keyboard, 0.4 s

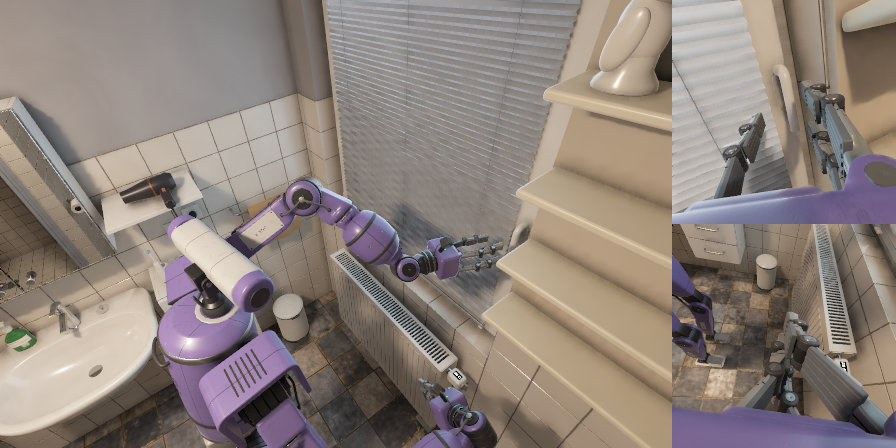R 163 1116 484, -35 64 68, 89 0 45, 0. L 356 705 697, 97 -1 22, 22 0 -97, 53. Camera 2064, -7 64 77, 99 11 0

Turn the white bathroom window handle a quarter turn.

L> d37 f12 w2 x17
